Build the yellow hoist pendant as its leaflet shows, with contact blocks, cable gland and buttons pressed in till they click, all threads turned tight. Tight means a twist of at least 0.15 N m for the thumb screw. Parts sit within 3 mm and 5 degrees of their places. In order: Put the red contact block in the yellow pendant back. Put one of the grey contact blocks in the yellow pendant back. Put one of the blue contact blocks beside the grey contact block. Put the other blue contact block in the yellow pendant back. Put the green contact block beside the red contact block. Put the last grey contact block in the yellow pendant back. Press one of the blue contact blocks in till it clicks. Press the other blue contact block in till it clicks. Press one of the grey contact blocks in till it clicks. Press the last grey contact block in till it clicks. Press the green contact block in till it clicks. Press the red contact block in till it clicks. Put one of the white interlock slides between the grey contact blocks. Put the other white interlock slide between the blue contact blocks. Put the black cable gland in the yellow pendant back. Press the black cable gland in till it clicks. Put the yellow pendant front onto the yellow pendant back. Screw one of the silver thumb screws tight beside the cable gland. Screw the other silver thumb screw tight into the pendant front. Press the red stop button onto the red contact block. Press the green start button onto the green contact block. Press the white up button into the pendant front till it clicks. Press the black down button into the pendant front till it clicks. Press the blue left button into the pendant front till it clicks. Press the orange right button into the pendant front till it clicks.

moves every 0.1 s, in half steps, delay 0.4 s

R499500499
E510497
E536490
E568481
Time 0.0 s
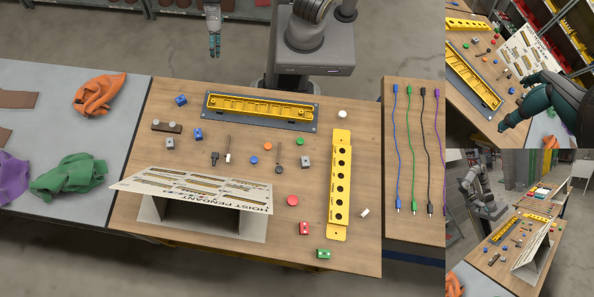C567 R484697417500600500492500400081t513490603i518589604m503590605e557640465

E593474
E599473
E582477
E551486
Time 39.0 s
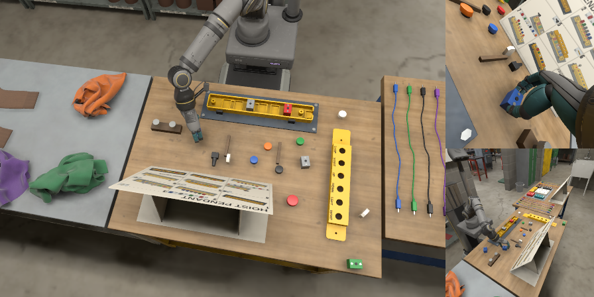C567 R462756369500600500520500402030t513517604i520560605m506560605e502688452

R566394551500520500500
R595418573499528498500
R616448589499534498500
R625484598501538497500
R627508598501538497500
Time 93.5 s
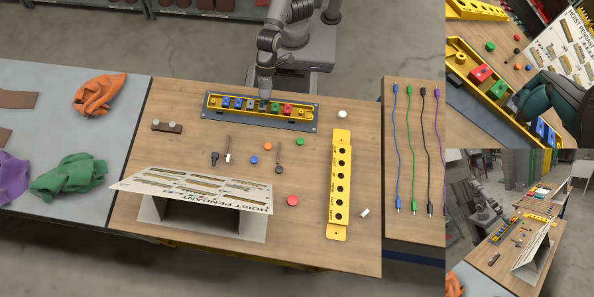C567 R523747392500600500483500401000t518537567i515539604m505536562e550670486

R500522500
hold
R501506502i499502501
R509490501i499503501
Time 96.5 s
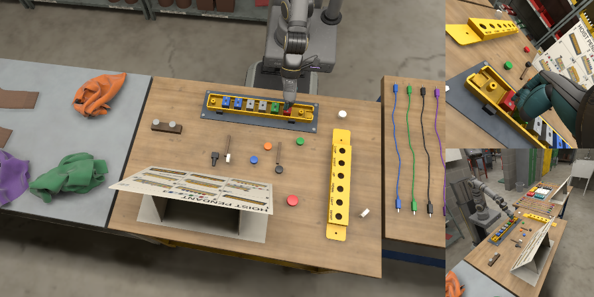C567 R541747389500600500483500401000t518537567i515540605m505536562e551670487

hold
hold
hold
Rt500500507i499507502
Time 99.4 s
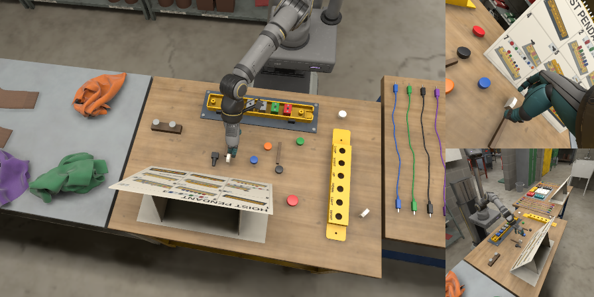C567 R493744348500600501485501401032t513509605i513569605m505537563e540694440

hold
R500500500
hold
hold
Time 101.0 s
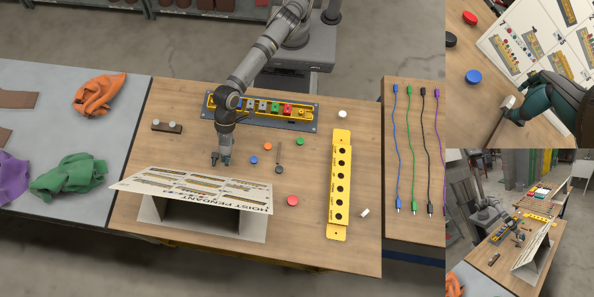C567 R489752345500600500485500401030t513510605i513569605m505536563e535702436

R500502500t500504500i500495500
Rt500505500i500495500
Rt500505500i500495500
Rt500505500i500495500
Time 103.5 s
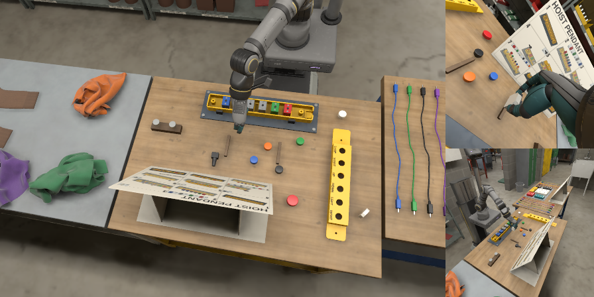C567 R501733367493600503483502402015t513519604i513557605m505538553e549681452

R529550547
R513542521
R504526505
hold
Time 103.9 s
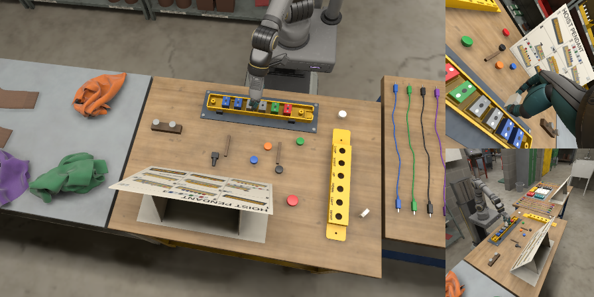C567 R512736388488599507481505402015t513519604i513557605m505538553e552671477

hold
hold
R500500500
hold
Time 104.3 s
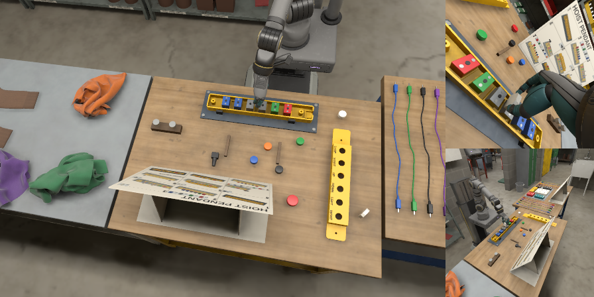C567 R515743392487599509481507402015t513519604i513557605m505538553e551670483

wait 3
R498512501500498500500
R498524501500496500500
R498532501
R498532501
R500526500
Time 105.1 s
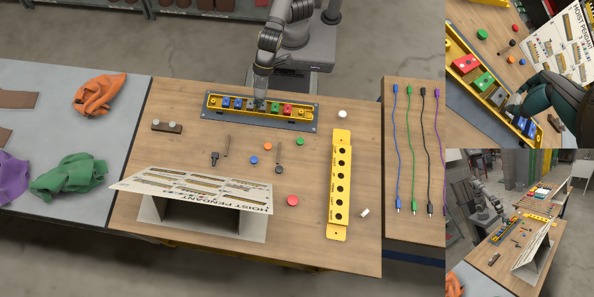C567 R515743392487599509481507402015t513519604i513557605m505538553e551670483

R502518499
R503512497
R501510497499500498500
R498508501496500493500
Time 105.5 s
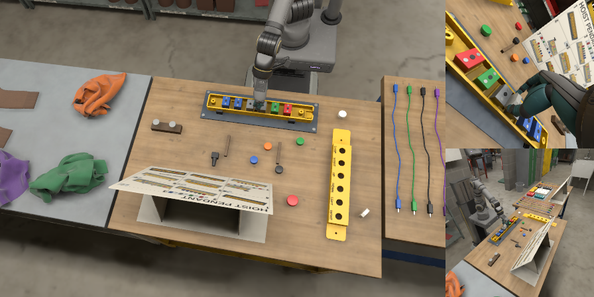C567 R515748392487599509483507402015t513519604i513557605m505538553e551670481

R494508502489500487500
R493510504483502482500
R491510505483502482500
R491510505487502487500
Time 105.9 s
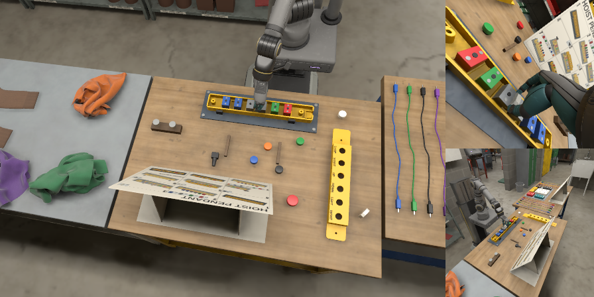C567 R515750392488599509483507402015t512519604i513557605m505538553e552670480

R494508502493500492500
R496506501
hold
hold
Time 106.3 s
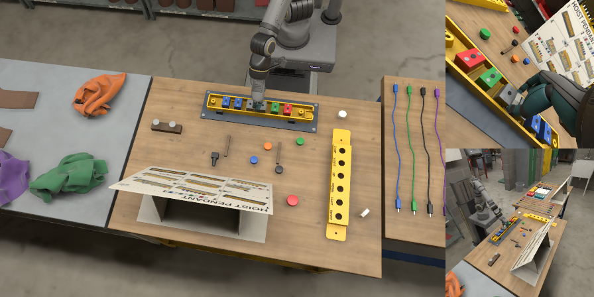C567 R515751392497600501483500402015t513519604i513557605m505538553e551670480

hold
R498486501
R496470501
R498454501
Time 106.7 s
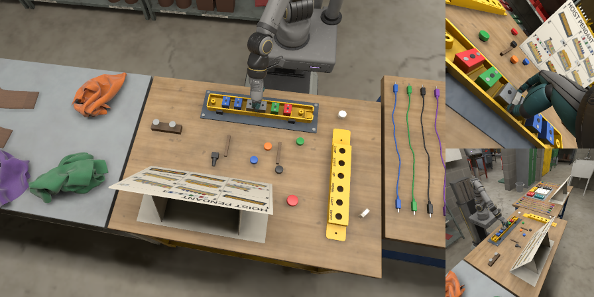C567 R514751393499600498483498401015t513519604i513557605m505538553e551670481

R497450499
R497462499
hold
hold
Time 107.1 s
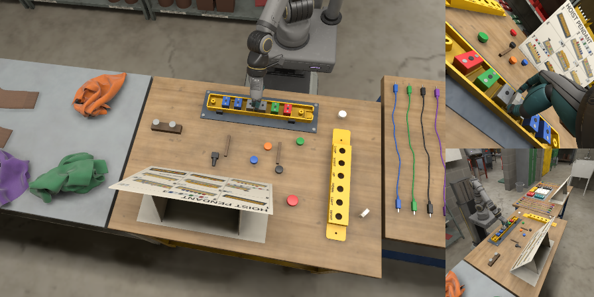C567 R514749393499600499483498402015t513519604i513557605m505538553e550670482

hold
hold
hold
hold
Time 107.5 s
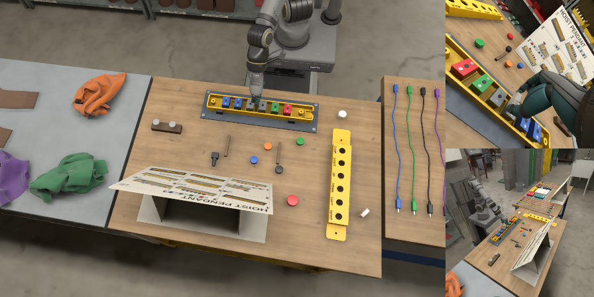C567 R514743393499600499483498402015t513519604i513557605m505538553e550670485

R501502497
hold
hold
hold
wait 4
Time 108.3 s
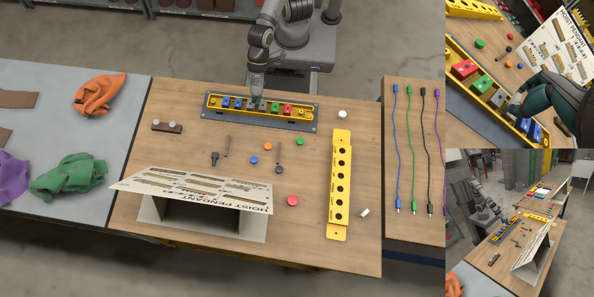C567 R514743393499600499483498402015t513519604i513557605m505538553e550670485

R497514499508502493500
R497526497512502485500
R496526495512502485500
R497516497
R499514498
R500520500
R500522500
R502518499
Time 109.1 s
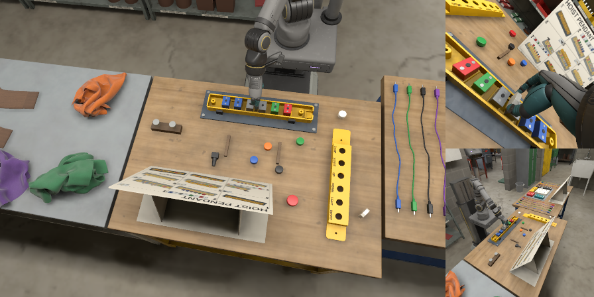C567 R514746392505600504482505402015t513519604i513557605m505538553e551670480

R502512499
R502508499
R498508501494500496500
R496508501490502489500
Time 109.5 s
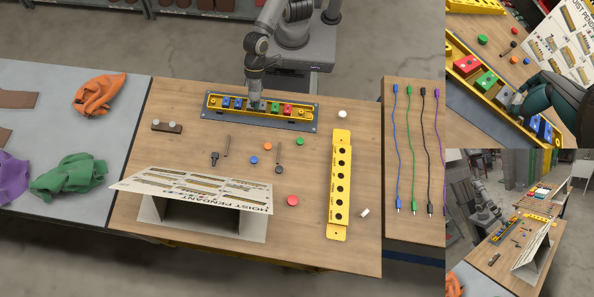C567 R514749392506600505482506402015t513519604i513557605m505538553e551671477

R493510504485502482500
R491508505483502481500
R493506504487500486500
hold
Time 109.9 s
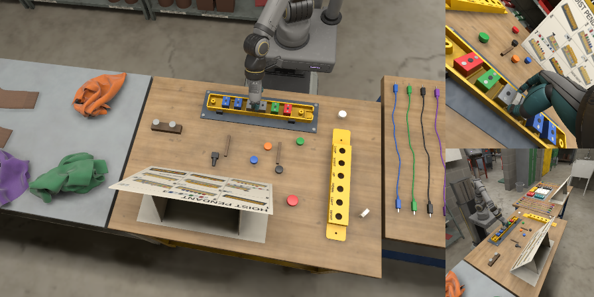C567 R515751392507600504482505402015t513519604i513557605m505538553e551671477

hold
hold
hold
Rt499508498i501490497
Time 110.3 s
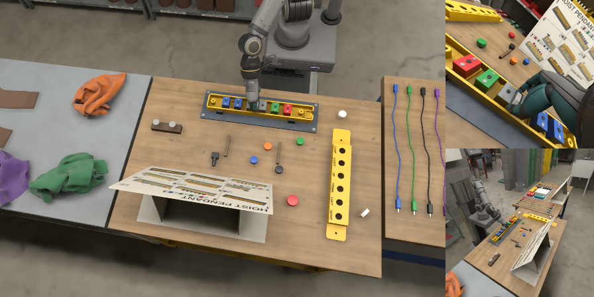C567 R514752393517598495481498402015t514520604i513557605m505538553e550671476

Rt500503499i501497499
Rt500499500i500501500
Rt500498500i500501500
Rt500497500i500502500
Rt500496500i500503500
Rt500492500i500508500m500500501
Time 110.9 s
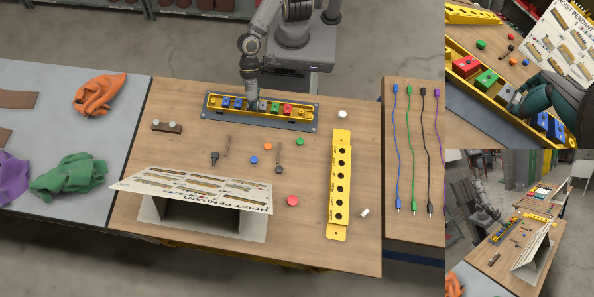C567 R514752393518598494481497402015t514520604i513557605m505538553e550671476

Rt499485500i500515500m500499505
Rt498483500i499517500m500500505
Rt498481501i499518500m500500505
Rt498479501i499520500m500500505
Rt497478500i499521499
Rt497477499i499522499m500500503
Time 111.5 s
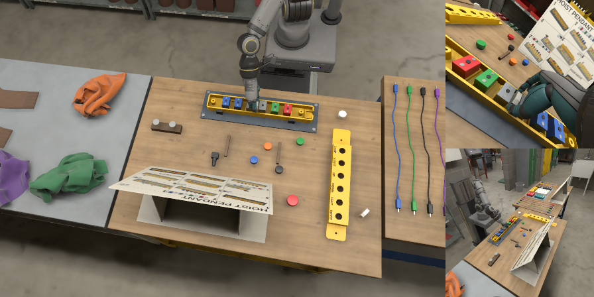C567 R514752393518598494481497402016t514519603i514559604m505537554e550671476

Rt496475499i498523499m500500502
R501508502t497475498i500502500
R502496506t497475497i500490501
R500482506t496475497i500488502
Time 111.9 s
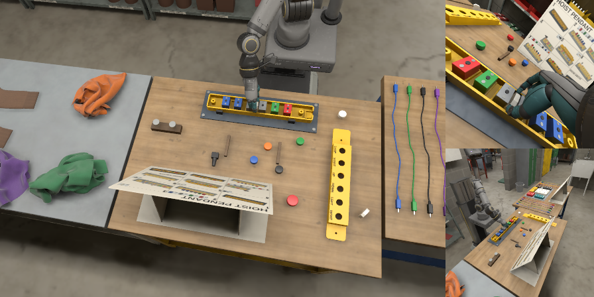C567 R514751393518598494481497402020t514517604i514562604m505537561e550671476

R501460508t496475496i500492501
R499446504t498489498
R500454500t501511502
Rt502517503
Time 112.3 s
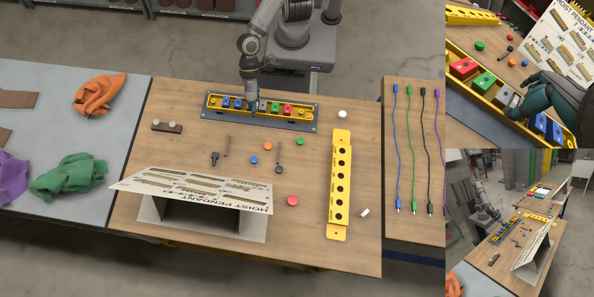C567 R514751392518598494481498402033t514512605i513578604m505537562e550671476

Rt502515502
hold
hold
hold
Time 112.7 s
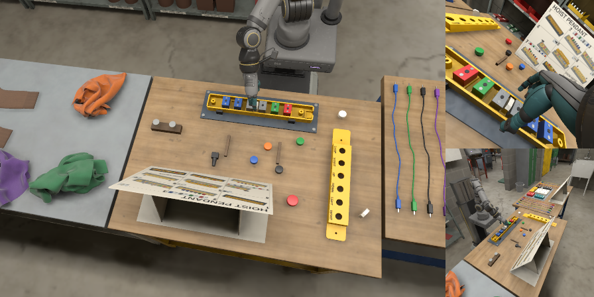C567 R514744393518598494481497402048t510493603i513570605m505537562e550670481

R500496500
R500488500e500488500
R499474498e500474500
R497460499e500458500
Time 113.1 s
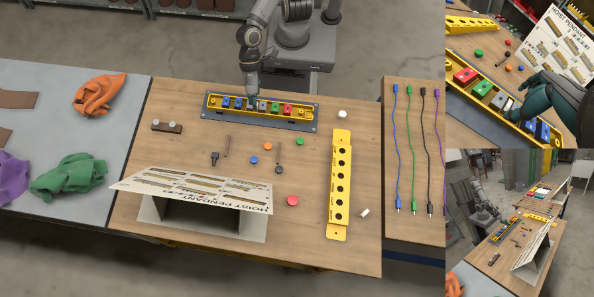C567 R514743393518598494481497402033t512508605i513570605m505537562e550670481

R497448499e499450503
R500438500e500446506
R500436500e498446507
R500440500e499446504
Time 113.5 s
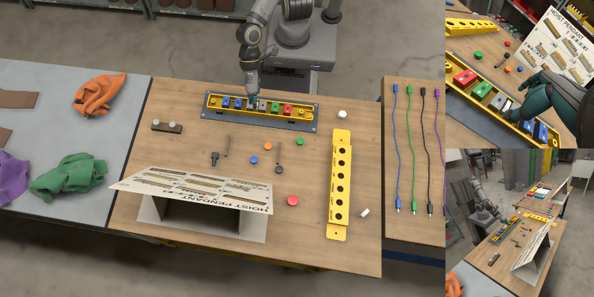C567 R514740393518598494481497402033t512508605i513570605m505537562e550669481

R499444498e499446503
R499446498e500446500
R499446498e500446500
R498448501e500446500
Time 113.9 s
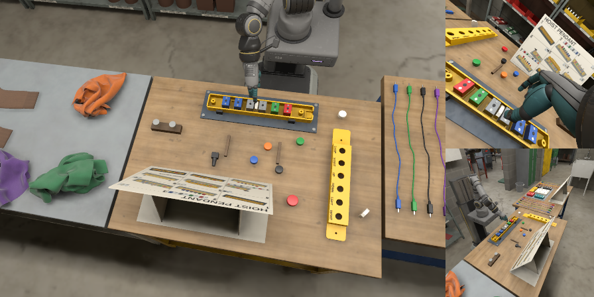C567 R514730393518598494481497402033t512508605i513570605m505537562e550660482

R500448500e500446500
R500448500e500446500
R499448498e500446500
R499448498e500448500
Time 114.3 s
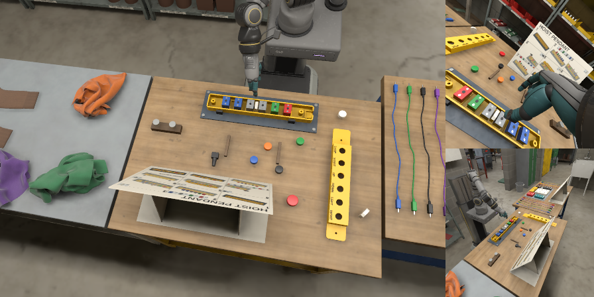C567 R514721393518598494481497402033t512508605i513570605m505537562e550651482

R499448498e500448500
R497448499e500448500
R498454501e501448497
R500466500e502452493
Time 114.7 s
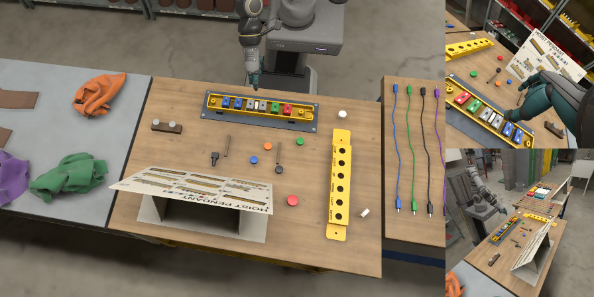C567 R514712393518598494481497402033t512508605i513570605m505537562e550642482

R500480500e502468495
hold
hold
hold
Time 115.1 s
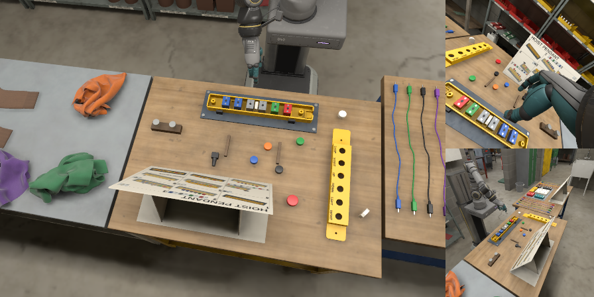C567 R514704393518598494481497402033t512508605i513570605m505537562e550633482

hold
B506500500
B517500500
B532499500
B545499501
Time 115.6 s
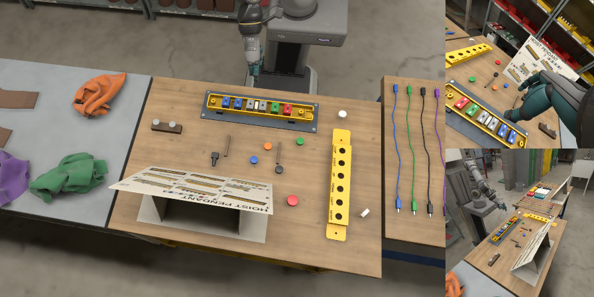C567 R514702393518598494481498402033t512508605i513570605m505537562e550629481

B554499501
R499500496 B560499500
B562499500
B559499501
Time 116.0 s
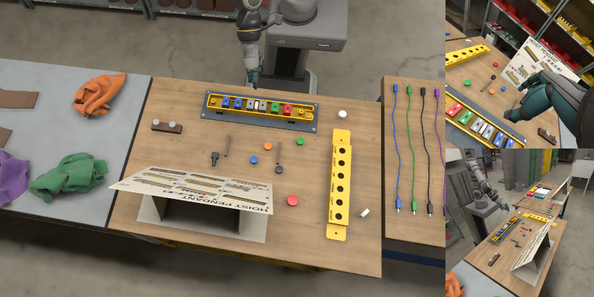C567 R512702384518598494481497402033t512508605i513570605m505537562e549629474

B553499501
B544499500
B531499500
B516500500
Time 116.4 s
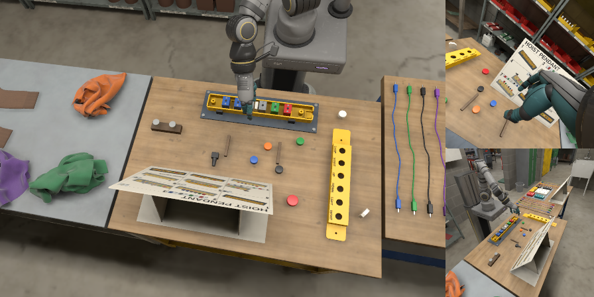C567 R508702359518598494482498402033t512508605i513570605m505537562e545629450

hold
hold
hold
hold
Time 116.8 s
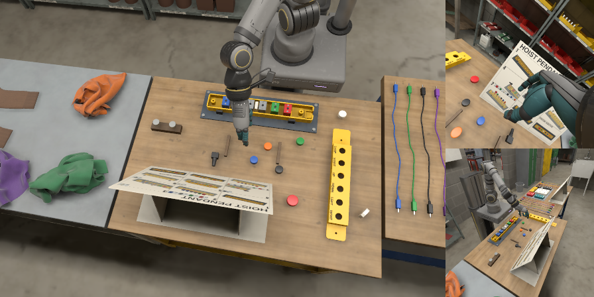C567 R505702342518598495482498402033t512508605i513570605m505537562e541629432

hold
hold
R529500486501506502500
R561500469501514504500
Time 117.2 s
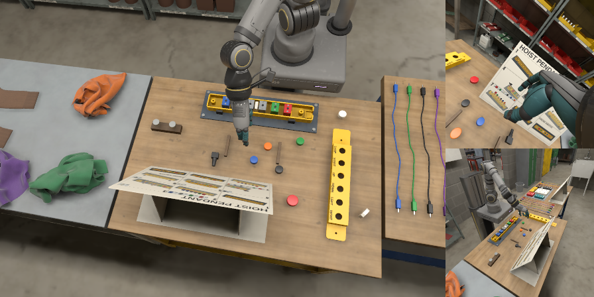C567 R505702342518598494482497402033t512508605i513570605m505537562e541629431

R600500452502520506500
R621502440503526508500
R634516434503528508500
R633536432503528508500
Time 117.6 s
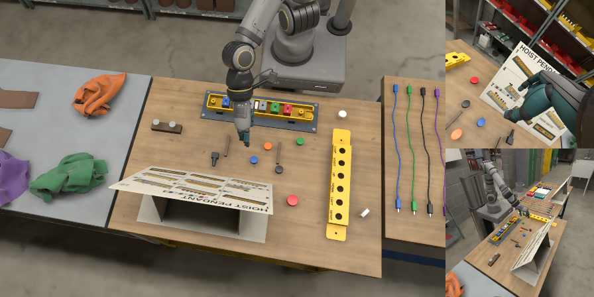C567 R507702341517598494480498402033t512508605i513570605m505537562e541629431

R626564436502526506500
R616588442501524504500
R607604447501522504500
R600612452501522504500
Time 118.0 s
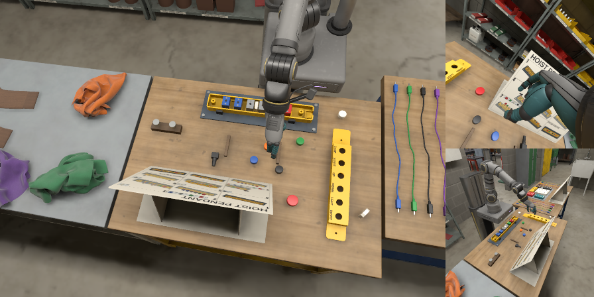C567 R527704332512599495466499406033t512508605i513570605m505537562e543629432

R598614452501522504500e620566417
R600610452502522506500
R607598447502524506500
R614584443504524505500
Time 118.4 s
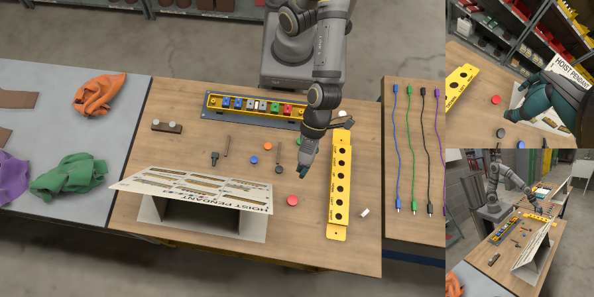C567 R547718322508600495454500411033t512508605i513570605m505537562e554632418

R624558437504526505500
R632536434504528505500
R631526437504528505500
R616532444505524503500
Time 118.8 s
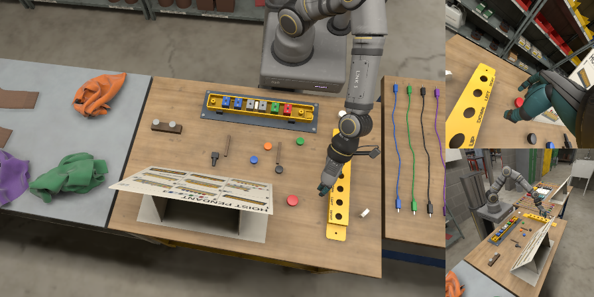C567 R564736313504600496442499418033t512508605i513570605m505537562e573645405

R580542462503516501500
R544546479502508499500
R518534492
hold
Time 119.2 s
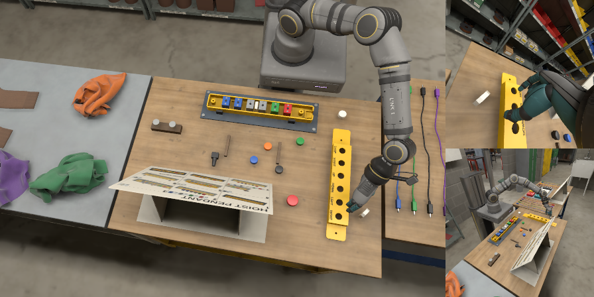C567 R586744302500600499430499429033t512508605i513570605m505537562e585663395

hold
hold
hold
R498498501
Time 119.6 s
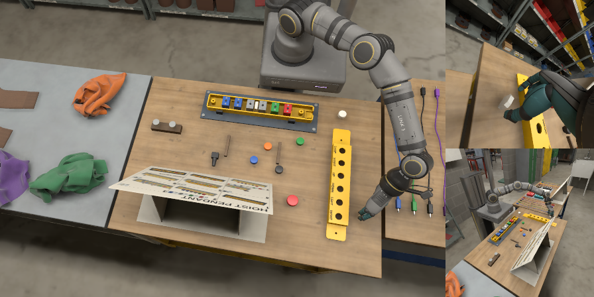C567 R594751298500600501426500433033t512508605i513570605m505537562e586679388

hold
R498504501t500502500i500495500
R500516500
R500524500t500502500
R500528500t500503500i500495500
R500520500t500504500i500494500
Rt500504500
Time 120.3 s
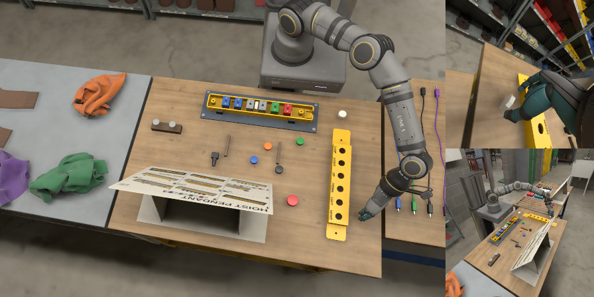C567 R594751298500600500426500433032t512509605i513570606m505537562e586679388

R498504501t500505500i500494500
Rt500504500i500494500
Rt500505500i500494500
Rt500505500i500494500
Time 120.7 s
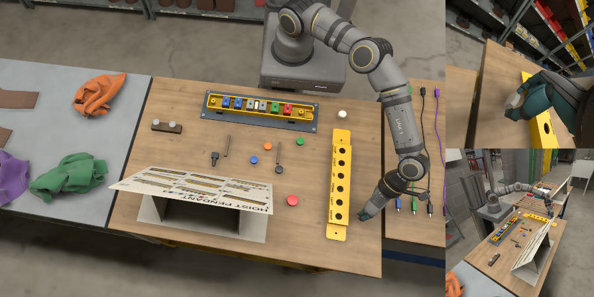C567 R595755298500600500426500433026t512512605i513563606m505537562e586682388

Rt500502499i500497499
Rt501506499i501493498m500500499
Rt501511497i502489496m500500497
Rt501513497i502488496
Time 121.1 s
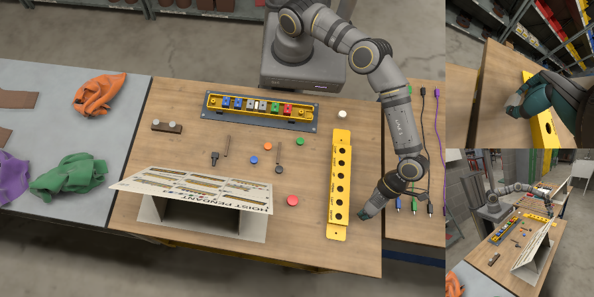C567 R595756298500600500426500433018t512516605i513557606m505537562e587683388

Rt501514497i502488496m500500497
Rm500500497
hold
Ri501488497m500500497
